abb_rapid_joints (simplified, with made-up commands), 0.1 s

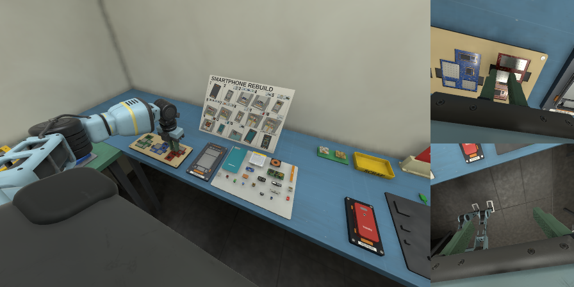R joints 21 117 14 124 120 -86 36, 335 -384 1141, 0 0 -100, 0 -100 0, 110. L joints 84 58 -74 74 78 -81 17, 531 469 852, 0 0 -100, 3 -100 0, 22. Torso joints 458. Base. Head 29 43. Camera 154 40 1380, 64 35 -68, 48 -88 0
T_ROB_R: MoveAbsJ [21.3,117.1,13.7,124.4,120.3,-86.3,36.4], v10, fine, tool0;
T_ROB_R: g_MoveTo 110.0;
T_ROB_L: MoveAbsJ [84.3,57.8,-73.6,73.8,78.5,-80.8,16.7], v10, fine, tool0;
T_ROB_L: g_MoveTo 21.6;
Set_torso [458.1];
Set_base [0.0,0.0,0.0];
Set_head [28.6,43.0];

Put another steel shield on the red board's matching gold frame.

T_ROB_L: MoveAbsJ [83.9,57.7,-73.7,73.8,78.3,-80.3,16.7], v40, fine, tool0;
T_ROB_L: g_MoveTo 17.6;
Set_base [0.0,-0.1,0.0];
